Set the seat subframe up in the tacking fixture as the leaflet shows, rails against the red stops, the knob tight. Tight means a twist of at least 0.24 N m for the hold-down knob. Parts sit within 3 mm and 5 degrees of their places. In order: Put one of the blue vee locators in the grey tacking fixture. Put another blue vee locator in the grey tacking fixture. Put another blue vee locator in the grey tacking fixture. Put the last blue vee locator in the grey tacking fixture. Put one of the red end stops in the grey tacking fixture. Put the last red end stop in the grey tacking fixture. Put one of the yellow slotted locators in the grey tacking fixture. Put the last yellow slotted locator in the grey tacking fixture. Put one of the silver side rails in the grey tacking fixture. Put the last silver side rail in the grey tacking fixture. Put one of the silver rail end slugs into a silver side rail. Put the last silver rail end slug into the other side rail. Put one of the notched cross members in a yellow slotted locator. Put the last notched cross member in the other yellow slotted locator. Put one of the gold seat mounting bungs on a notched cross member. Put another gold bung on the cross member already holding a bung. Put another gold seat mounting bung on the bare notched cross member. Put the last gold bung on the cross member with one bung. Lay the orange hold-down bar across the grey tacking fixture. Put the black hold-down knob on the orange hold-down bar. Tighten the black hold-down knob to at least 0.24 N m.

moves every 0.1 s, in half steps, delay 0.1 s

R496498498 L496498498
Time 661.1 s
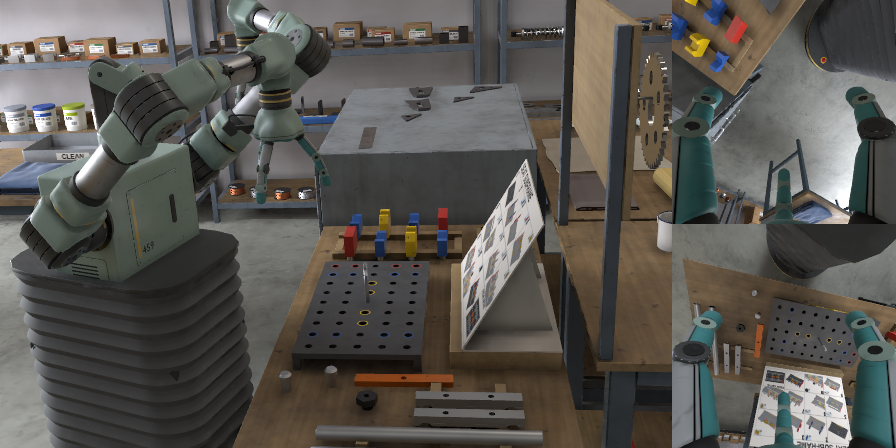C521 R466621630500600500544500590142t500418647i571541647m429541647e420570577 L441615769500600500456500410142t500582647i571459647m429459647e476571712

B502503505
B506509519
L499498502 B511518537
B516527554
B519533564
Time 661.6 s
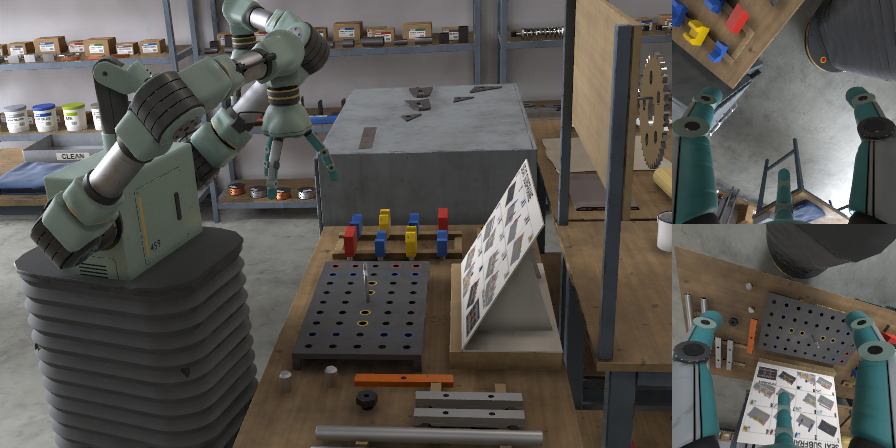C521 R469621635500600500540500592142t500418647i571541647m429541647e427570582 L438615773500600500461500408142t500582647i571459647m429459647e477572719

B520535569
B519533566
B516528557
R488494492 B512521542
B507512524
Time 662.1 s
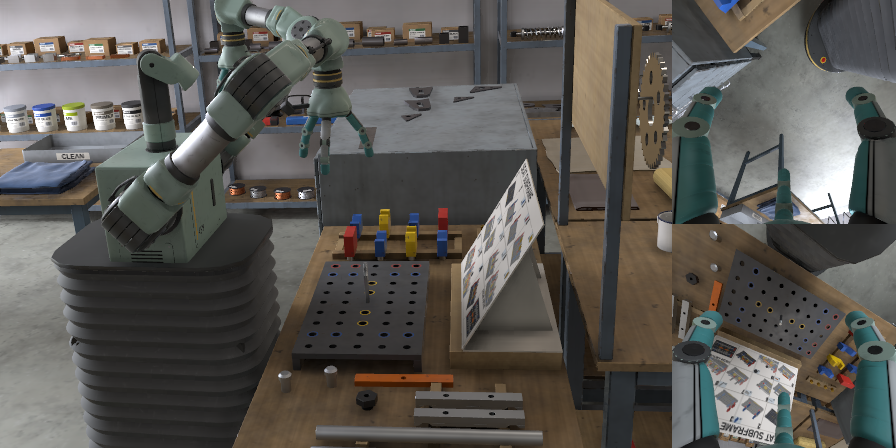C521 R490621673499600499517501599142t500418647i571541647m429541647e458569606 L427616800500600499483499401142t500582647i571459647m429459647e476571752

hold
hold
hold
hold
hold
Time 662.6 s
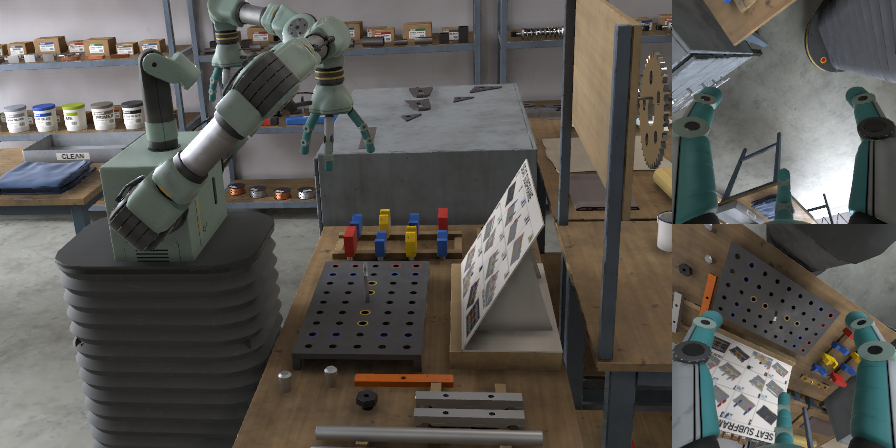C521 R491621675500600500514500599142t500418647i571541647m429541647e463569611 L424615800500600500486500401142t500582647i571459647m429459647e476571757

hold
hold
hold
hold
hold
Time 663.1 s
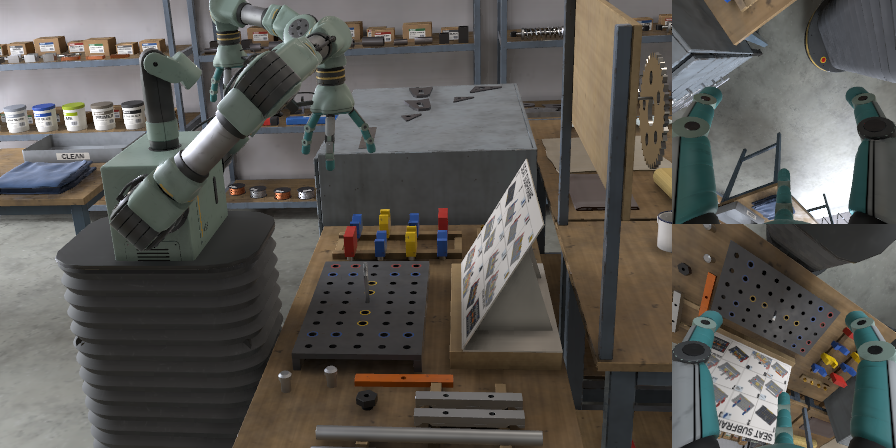C521 R491621676500600500514500599142t500418647i571541647m429541647e464570612 L424615801500600500486500401142t500582647i571459647m429459647e476571758

L496500500499500502500
L490500502497500505500
L482500500496498509500e511522519
L474500499495498515500e516530527
L466500497492496521500e518542537
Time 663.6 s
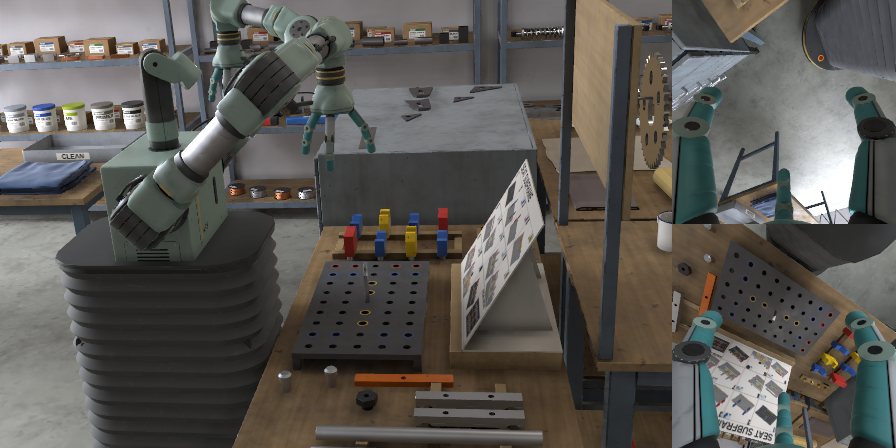C521 R491621676500600500514500599142t500418647i571541647m429541647e464570612 L423615801497600498486498401142t500582647i571459647m429459647e476572759

L460500496491496524500e519548544
L452498495486494529500e519558553
L446492492484492532500e515564561
L441486489483490536500e514574569
L439480484481488540500e509582573
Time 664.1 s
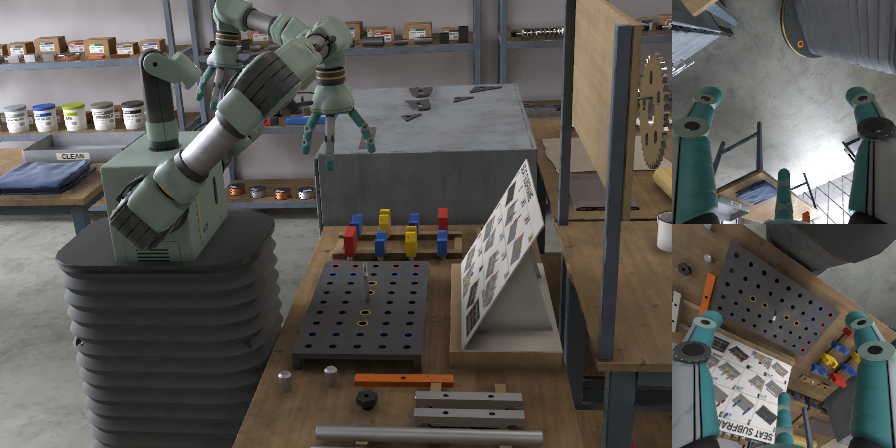C521 R491621676500600500514500599142t500418647i571541647m429541647e464570612 L414615800479597490492488401142t500582647i571459647m429459647e479582768

L437472479477486542500e502590579
L438464472476484546500e493596583
L440452467472480549500e483600587
L446442461471476551500e470602590
L454432456470472550500e456602592
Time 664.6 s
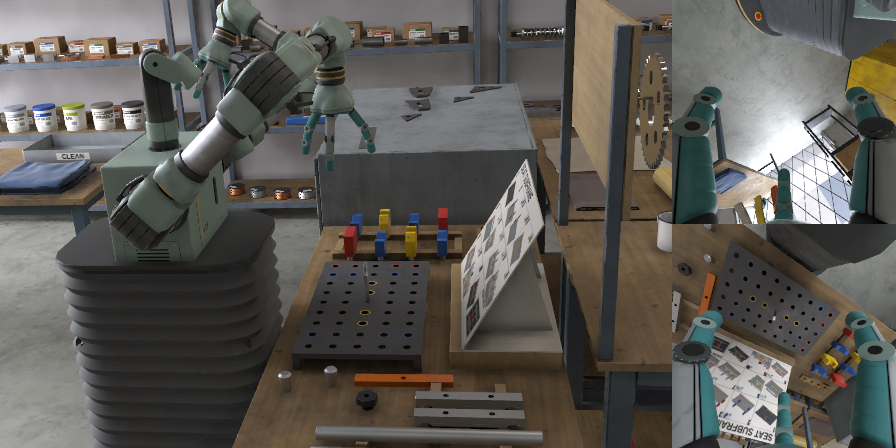C521 R491621676500600500514500599142t500418647i571541647m429541647e464570612 L402610796455585474506473404142t500582647i571459647m429459647e479599784

L466422451470468550500e440598593
L480414444468462549500e426592591
L497408441468456549500e411588588
L517406437470452548500e399576582
L536406438474446545500e386560576
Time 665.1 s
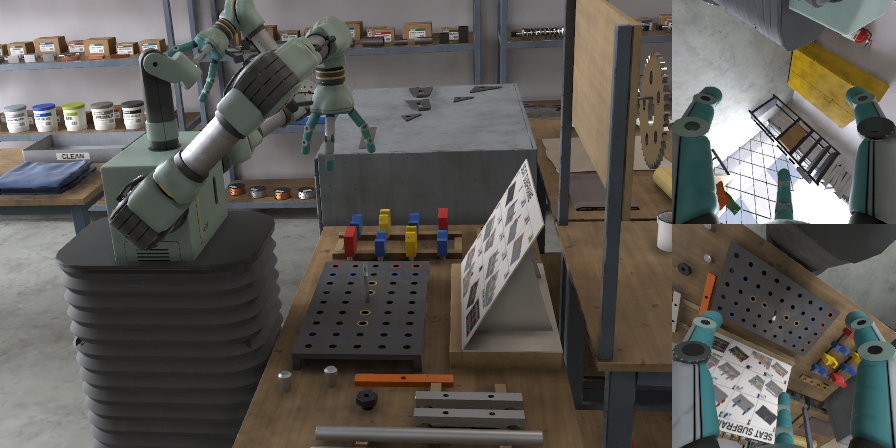C521 R491621676500600500514500599142t500418647i571541647m429541647e464570612 L396592785439554442542461418142t500582647i571459647m429459647e466618803

L558410439477442542500e373546570
L579418442483440541500e367530561
L597434449489446537500e373516548
L608456461494458531500e392502535
L610476469500472524500e412492522
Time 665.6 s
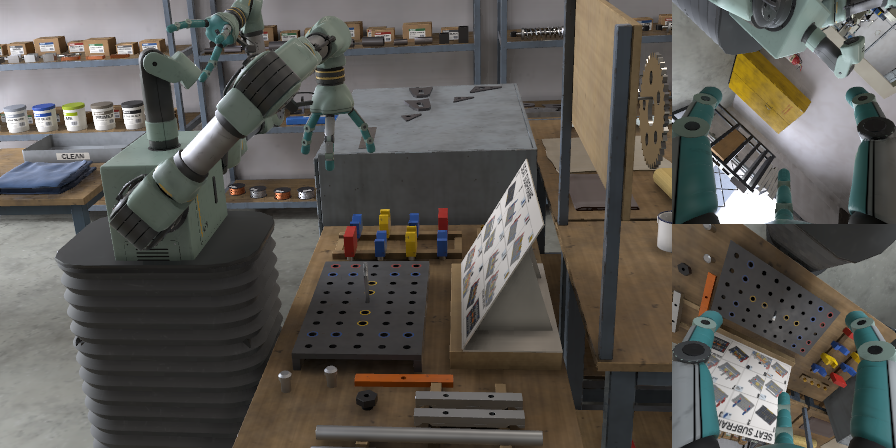C521 R491621676500600500514500599142t500418647i571541647m429541647e464569612 L411575773454529416579470447142t500582647i571459647m429459647e441627817

L609492477501482521500e431482514
L603504480502488519500e447476508
L599514483505492518500e454470503
L594520485505494518500e462464502
L591526486505496518500e465458499
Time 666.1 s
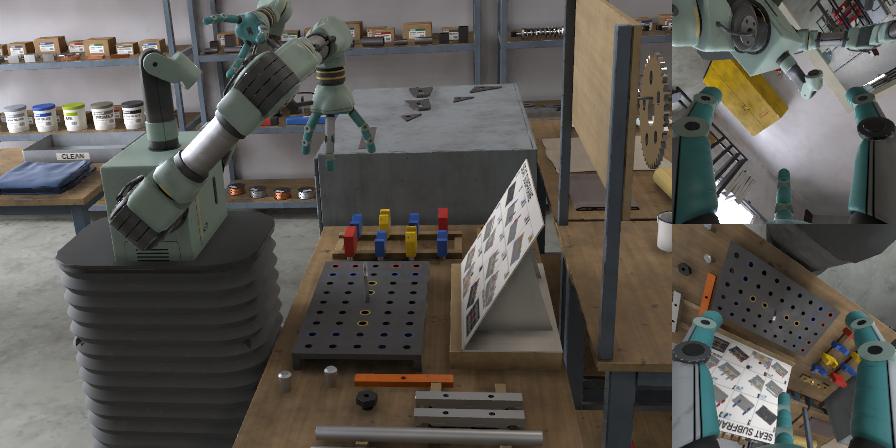C521 R491621676500600500514500599142t500418647i571541647m429541647e464570612 L433575768460523411588483456142t500582647i571459647m429459647e426624821

L584532487506496516500e473454496
L579536489506496516500e478450494
L574538489506498516500e486448491
L569540491506498516500e494446488
L562540490506498516500e502448487
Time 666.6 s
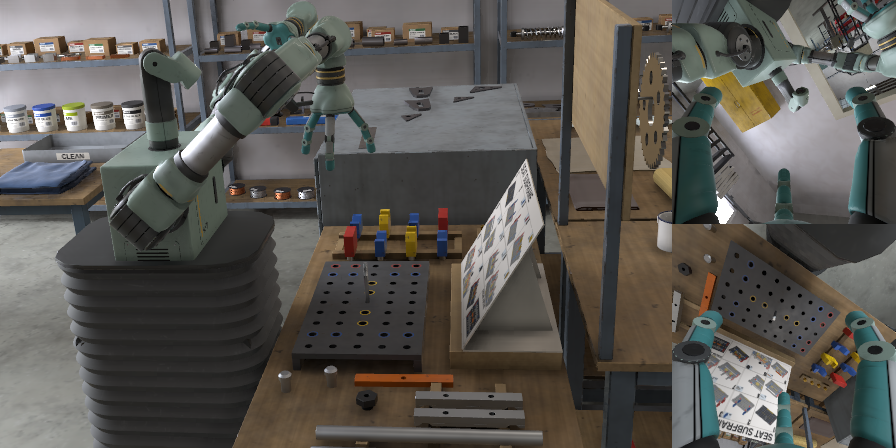C521 R491621676500600500514500599142t500418647i571541647m429541647e464569612 L450582766459522411590495457142t500582647i571459647m429459647e420614820

L555542491505498513500e504450487
L551540491505498513500e510450485
L545540493505500513500e514454485
L541538493505500513500e517458484
L535536492504500511500e523462484
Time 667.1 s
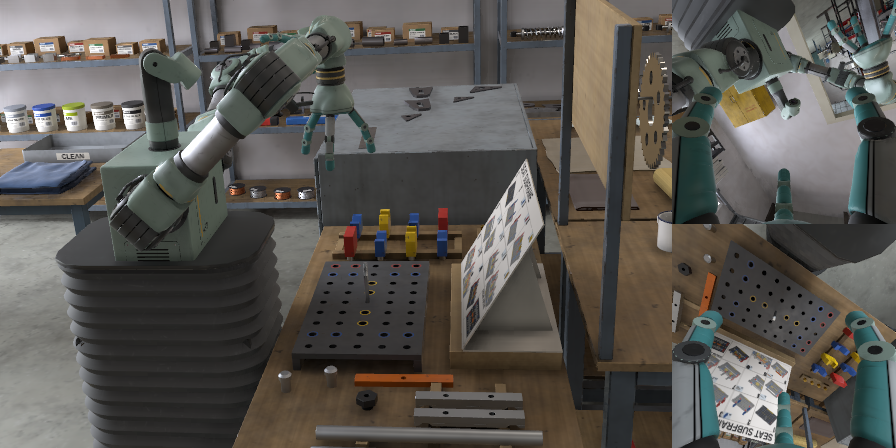C521 R491621676500600500514500599142t500418647i571541647m429541647e464570612 L462590765457520412590506457142t500582647i571459647m429459647e421604817

L529532494504500511500e520468485
L525530494503500508500e522472486
L520526494504500506500e521476488
L516522494502500505500e519480489
L513518495502500505500e518484491
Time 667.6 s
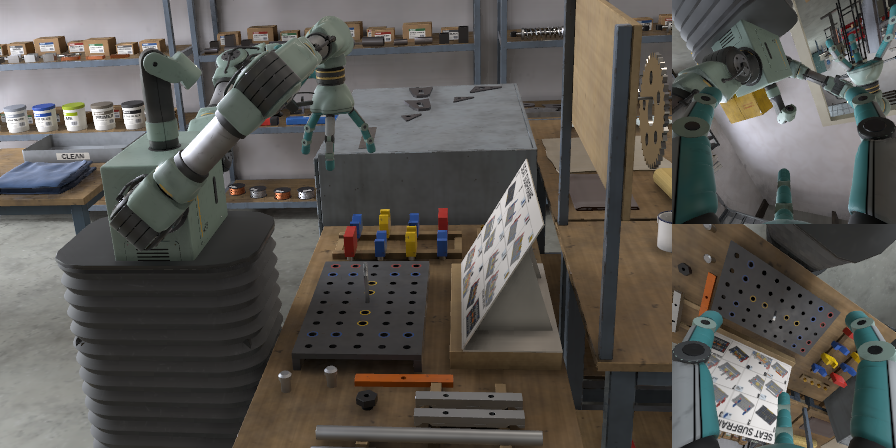C521 R491621676500600500514500599142t500418647i571541647m429541647e464569612 L468597765455519413589513457142t500582647i571459647m429459647e424597814

L509512495e515488492
L504508497501500503500e512494494
hold
L499500497
L497498496
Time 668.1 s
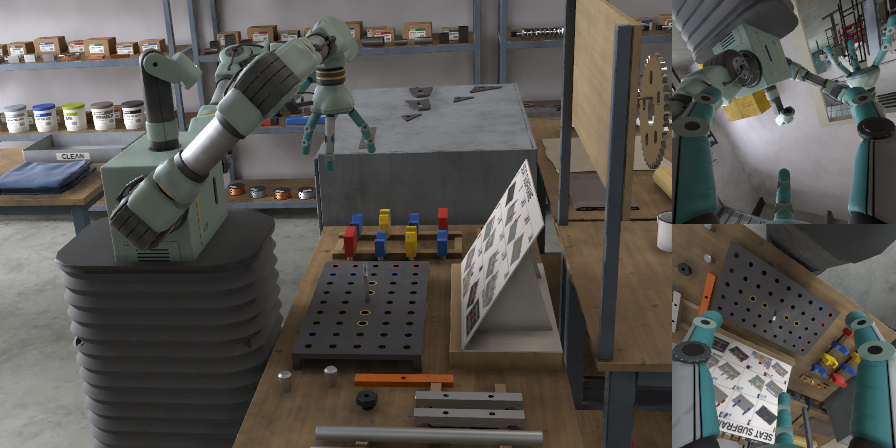C521 R491621676500600500514500599142t500418647i571541647m429541647e464570612 L470600764455518413589515457142t500582647i571459647m429459647e426594812

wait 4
L495496497
L493494497
hold
L494496495
hold
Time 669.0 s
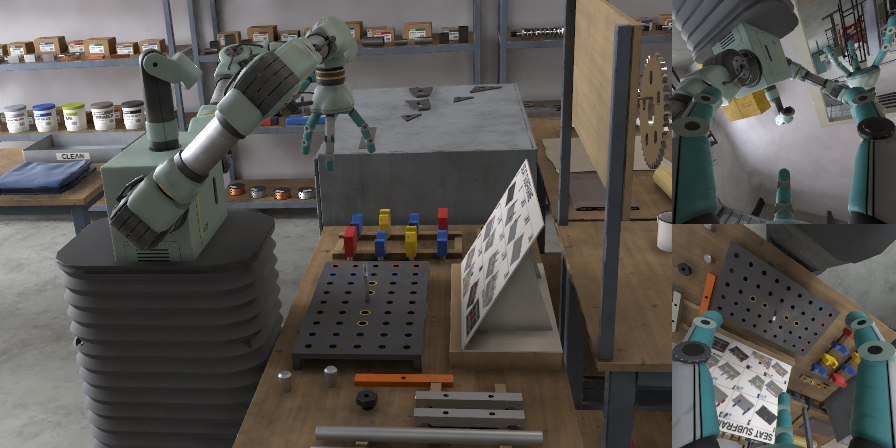C521 R491621676500600500514500599142t500418647i571541647m429541647e463570612 L470599764455518413589515457142t500582647i571459647m429459647e426594812

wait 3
L496498498
L496502500502500501500
L494510504504498500500
L492520507506496501500
L489532513508496502500
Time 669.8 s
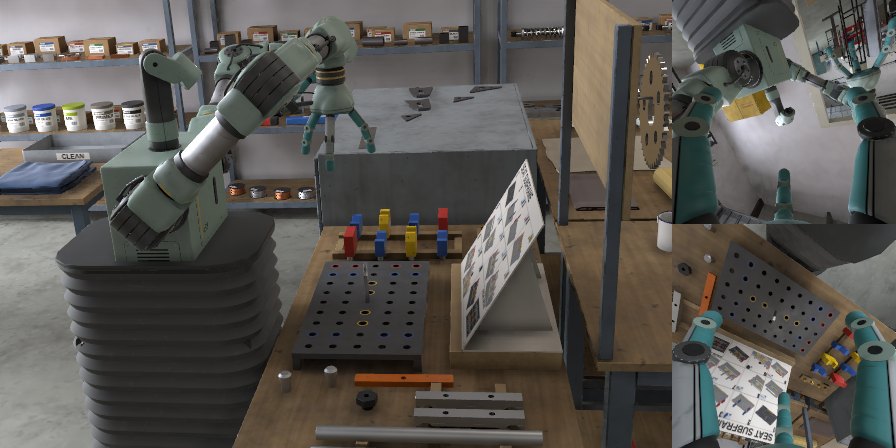C521 R491621676500600500514500599142t500418647i571541647m429541647e464570612 L470600764455519413589516457142t500582647i571459647m429459647e426594812

L489542515512494503500e490532515
L487552518513494504500e489540519
L489564519515494505500e491546520
L488574521517494506500e488552521
L491584518522494506500e491558520
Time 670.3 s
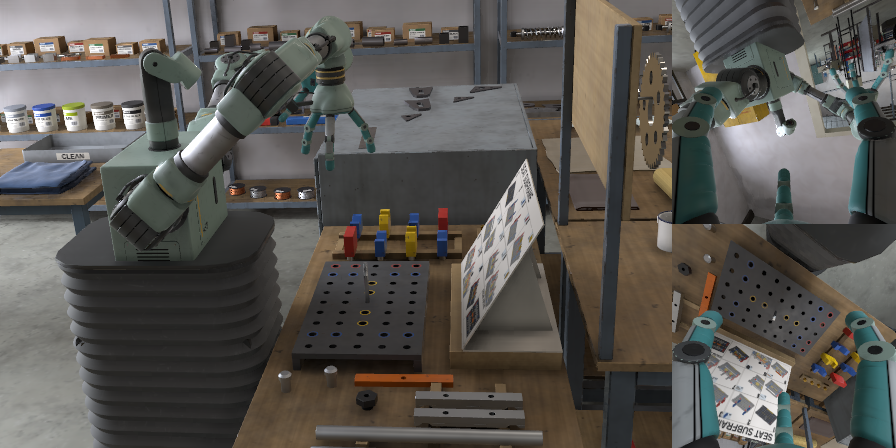C521 R491621676500600500514500599142t500418647i571541647m429541647e464570612 L468611768458525413590522463142t500582647i571459647m429459647e422599815

L492592516523494507500e492566521
L497600512526496506500e498570519
L501606507526496506500e505574518
L506612501529498505500e513576515
L512614494530500503500e521580512
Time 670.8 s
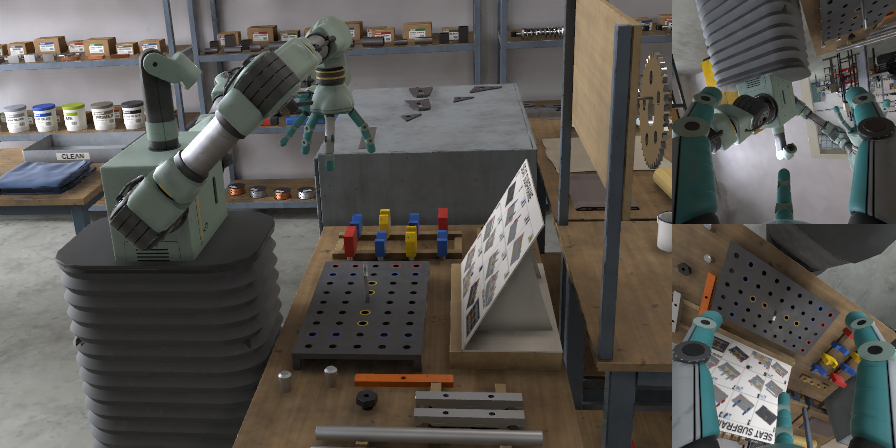C521 R491621676500600500514500599142t500418647i571541647m429541647e464570612 L468631772460537416591531471142t500582647i571459647m429459647e420611819

L517614488532502502500e534576507
L525612481536504499500e540570504
L532608475537506496500e549564499
L540602472538506494500
L546594469540506490500
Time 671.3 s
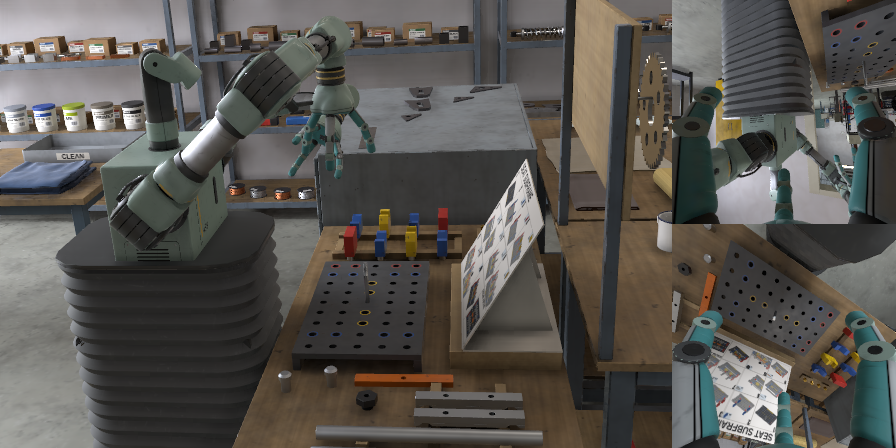C521 R491621676500600500514500599142t500418647i571541647m429541647e464570612 L473655770459555427590538477142t500582647i571459647m429459647e426625821

Re502500505 L553584468542506487500e569542486
L559572464544508483500e575532483
L564562464546508478500e577516479
Re505500503 L571554463548508474500e581504474
L571538467544506472500e574494475
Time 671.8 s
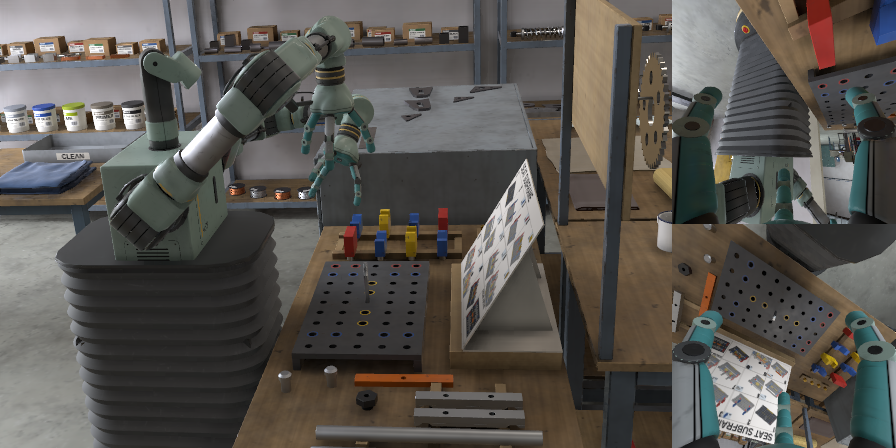C521 R491621676500600500514500599142t500418647i571541647m429541647e463569612 L484672764462577449592534483142t500582647i571459647m429459647e439634818

Re503506504 L571526472541506471500e568486473
Re502506505 L572514475540506468500e564480473
L570504478538506467500e558474472
L567494481536504466500e553470472
L563488484533504469500e545466475
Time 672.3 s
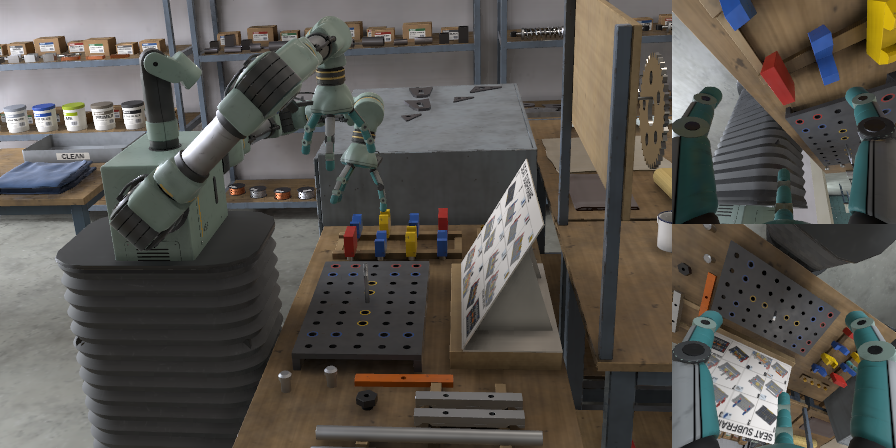C521 R491621676500600500514500599142t500418647i571541647m429541647e464570612 L500677760478594474597519487142t500582647i571459647m429459647e452631813

L558484486530502470500e541462475
L552480489526502473500e535466477
L545478490521502475500e527470482
L537478493517502477500e520476485
L528482493513502482500e519474484
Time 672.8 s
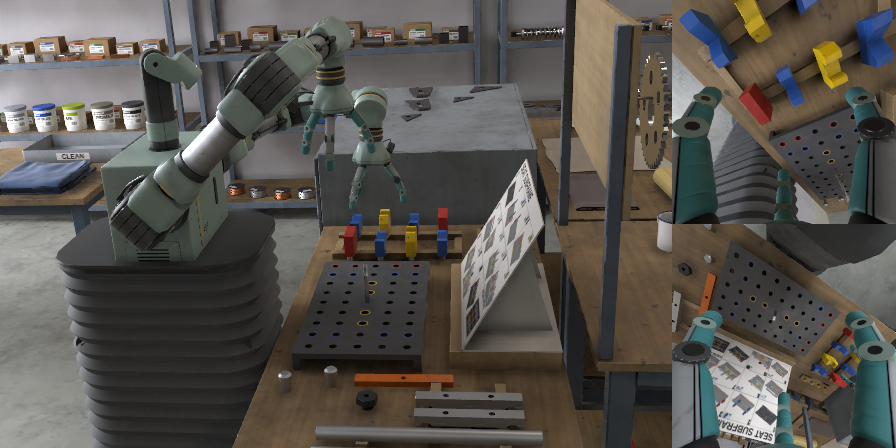C521 R491621676500600500514500599142t500418647i571541647m429541647e464570612 L512674758497600493599502488142t500582647i571459647m429459647e460624808

L520484494511502485500
L512488497
L505492498504500495500
hold
hold
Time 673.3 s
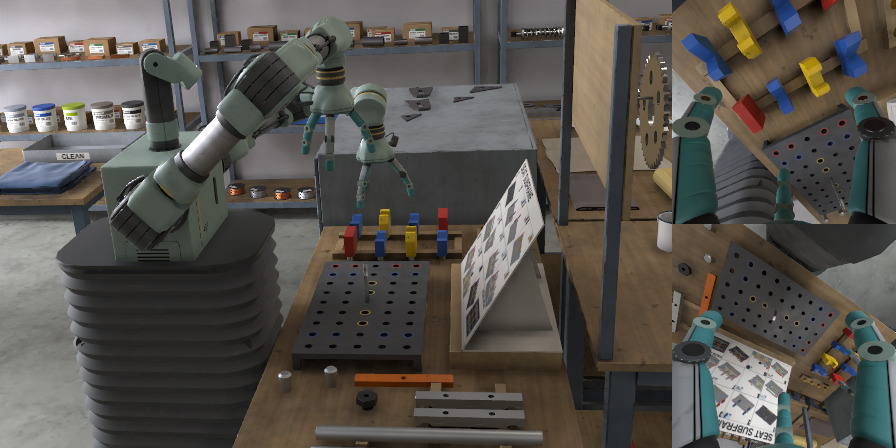C521 R491621676500600500514500599142t500418647i571541647m429541647e464570612 L516672758505600499599495487142t500582647i571459647m429459647e462620806

hold
R495490491t500507500i494496500m506496500 Lt500492500i493504500m507504500
R492484480500502500500t500512500i490494500m510494500 Lt500488500i489506500m511506500
R484492450500508500500t500511500i490495500m510495500 Lt500489500i490506500m510506500
R476508420500512500500t500509499i491495499m509495499 L499498497t500492500i491505500m509505500
R469526390500516500500t500506500i491495500m509495500 L499510497t500494500i490506500m510506500
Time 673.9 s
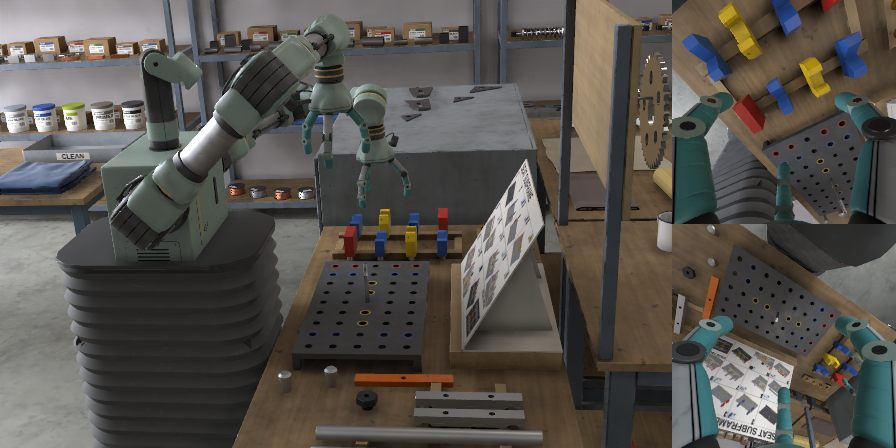C521 R490620673500600500516500599123t500430647i560535647m440535647e463569610 L516672758505600499599495487122t500570647i560465647m440465647e462620806

R465534374500518500500t500505500i497498500m503498500 L499522497t500495500i490506500m510506500
R463538369500520500500t500505500i496498500m504498500 L496534498t500494500i491505500m509505500
R462540371500520500500t500498500i496497500m504497500 L497542501t500493500i490506500m510506500
R461540373500520500500t500508501i482489499m518489499 L497546501t500492500i490506500m510506500
R462540371500520500500t500503500i499499500m501499500 L498548499t500492500i490506500m510506500
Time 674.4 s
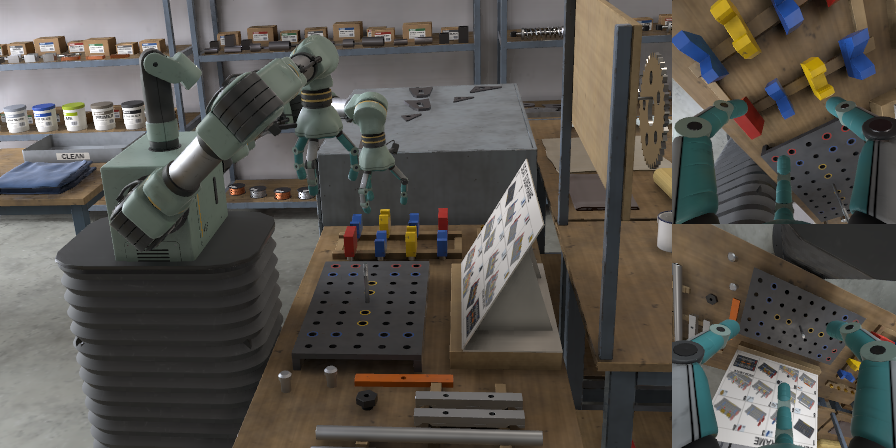C521 R484626650500600500527500596107t500437647i553530647m447530647e457573586 L516677757505600499599495487096t500561647i547473647m453473647e462623807

R463538369500520500500t500509500i494497500m506497500 L498548499t500491500i496502500m504502500
R463538369500520500500t500499499i508505500m492505500 L498548499t500491500i496502500m504502500
R461538368499520502500 L498544499t500492500i497502500m503502500
R460540370499520502500 L496542498t500498499i496502499m504502499
R462540371499518502500 L496536498t500489498i483510496m517510496
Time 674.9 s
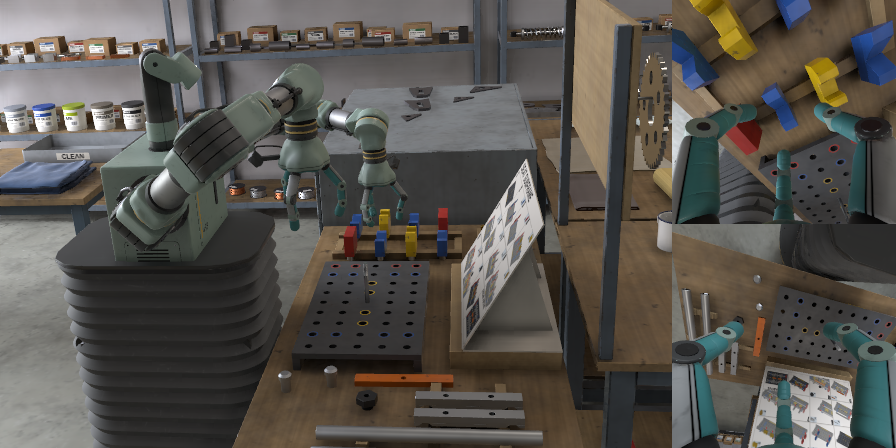C521 R476635622500600501542499591101t500441647i550529647m450529647e444582562 L516688758505600499599495487072t500546647i537479647m463479647e463627807

R462540371500518500500e407554416 L498532499t500498500i498501500m502501500
R462540371498518499500 L498528499t500488498i489506497m511506497
R462538371498520499500 L498524499t500501501i508496502m492496502
R462538375498520499500 L498520499i507496501m493496501
R466536382500518500500 L498514499t500504501
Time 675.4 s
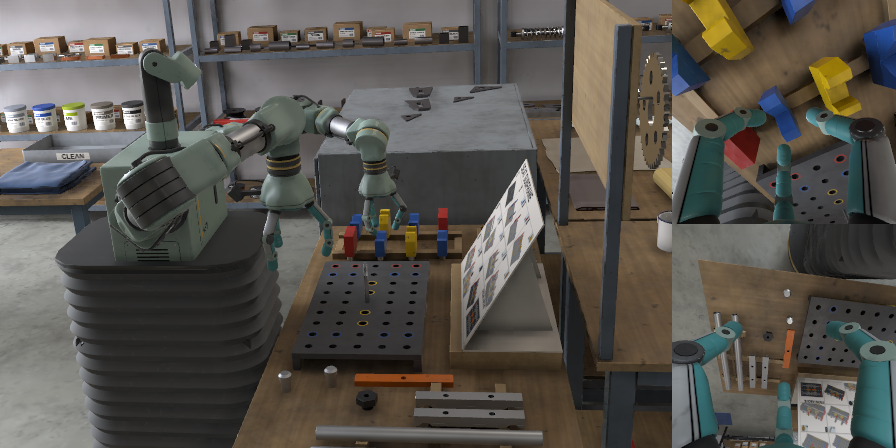C521 R469644596500600501554499584103t500440646i552530647m448530647e425594544 L516695757505600499599495487056t500539646i530483646m470483646e463629807

R470534399500516500500 L500510500
R476532420499512502500 L497508501
R485530448497508501500
R491524472
R496516489
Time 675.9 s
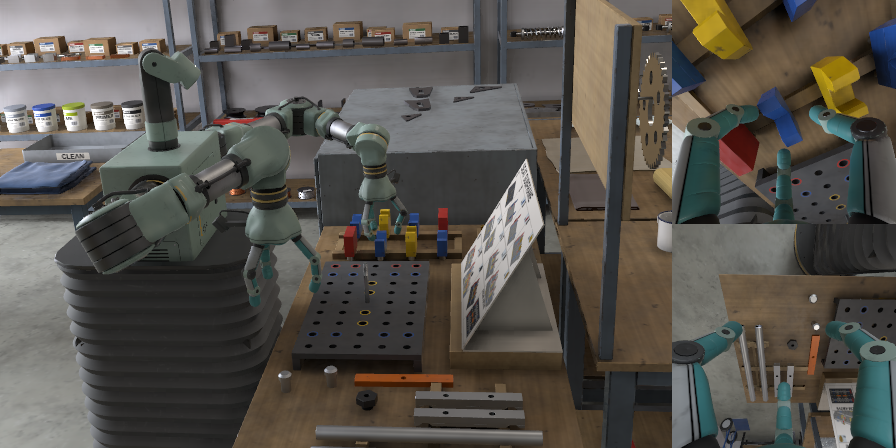C521 R464651578500600501561499579103t500440646i552530647m448530647e410607536 L516698757505600499599495487066t500541647i536480646m464480646e463631807

hold
hold
R497498501
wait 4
R497496501 L501498503
hold
hold
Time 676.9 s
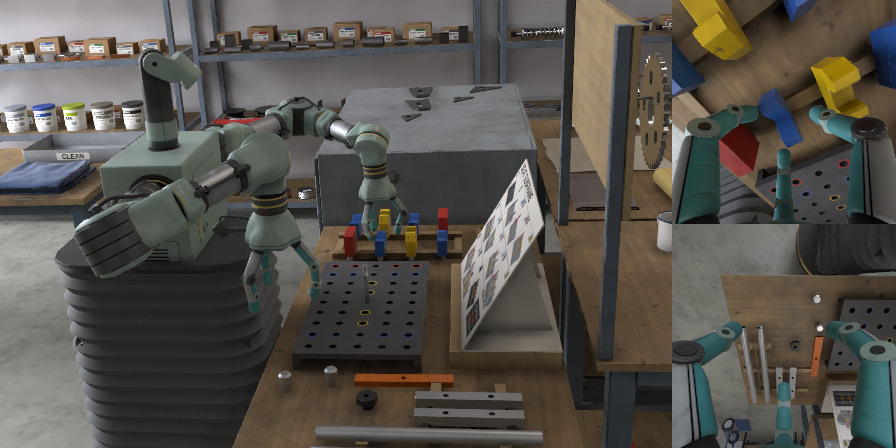C521 R464653577500600500561500579103t500440646i552530647m448530647e409608535 L516698758505600499599495487066t500541647i536480646m464480646e463631807

R497496501
hold
hold
L489500499t500492500i493504500m507504500
L482504500500502500500t500488500i490506500m510506500
L479516501t500495500i496502500m504502500
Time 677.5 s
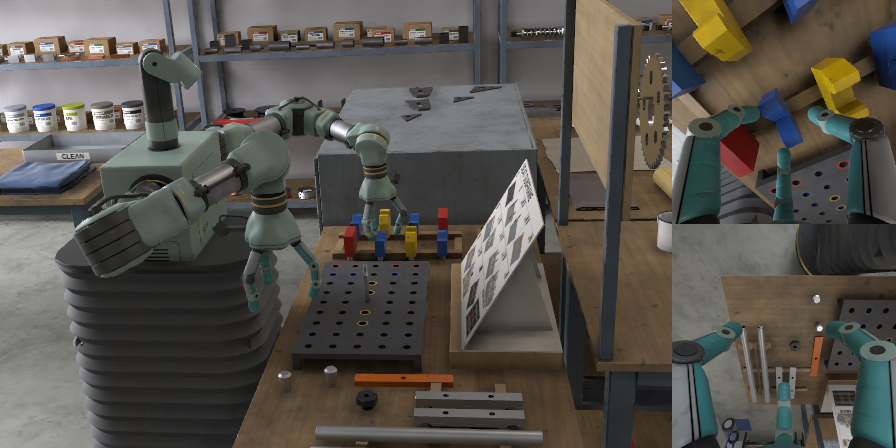C521 R464652578500600500561500579103t500440646i552530647m448530647e409608535 L516698758505600499599495487058t500537647i532481646m467481646e463631807

L486532502500502500500t500493498i490506497m510505497
L493542501t500483494i478512491m522512491
L496544500t500474489i469518483m532518483
L498536499t500502501i502499502m498499502
L498528499t500513506i517491508m483491508
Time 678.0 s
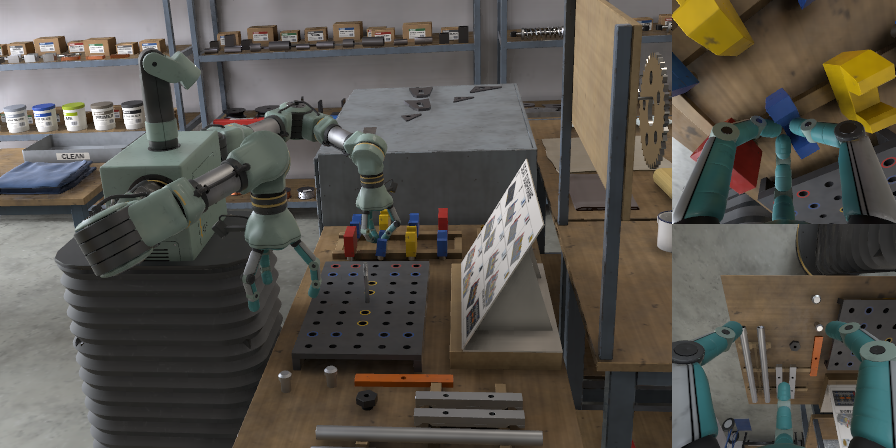C521 R464652578500600500561500579103t500440646i552530647m448530647e409608535 L514704758505600499599495486005t500513639i507494637m494494637e462633807

L499524502t500520509i522490510m477490510
Lt500523511i511495504m488495504
Lt500526512i502499501m498499501
Lt500528512i498501499
Lt500532511
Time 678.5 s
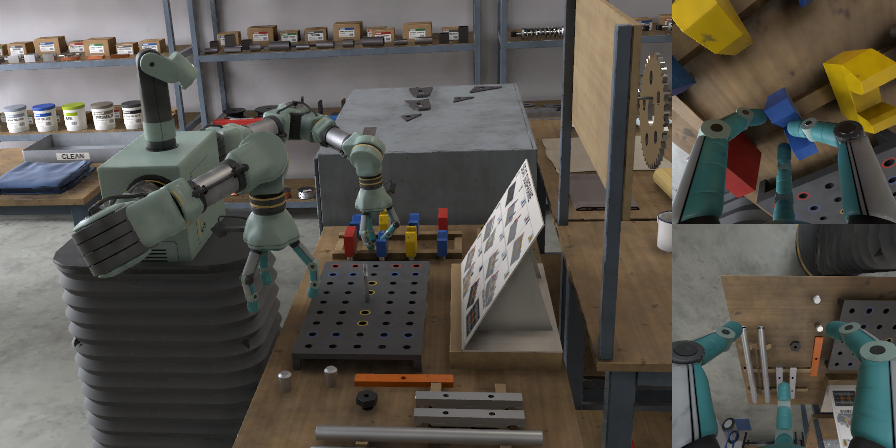C521 R463652577500600500561500579103t500440646i552530647m448530647e410608535 L514704758507600499599493486034t500514639i527485647m473485647e462634808

Lt500535511
Lt500512509i495503500m505503500
L502526501501502503500t500508508
Lt500507507i495502500m506503499
Lt500508508i495503500m506503500
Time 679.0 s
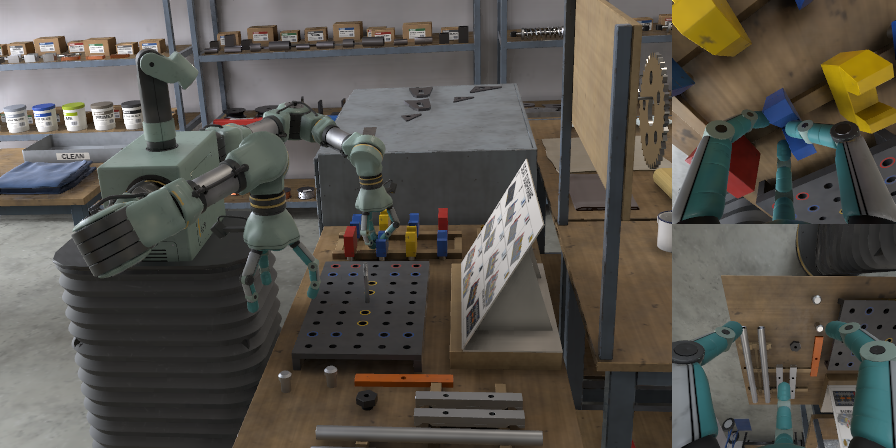C521 R463652577500600500561500579103t500440646i552530647m448530647e410608535 L514704758507600499599493486026t500511639i522487647m477487647e462634808

Lt500509508i499501500
Lt500509508m505504499
Lt500509508m506505499
Lt500508507i500501499
Lm506506499
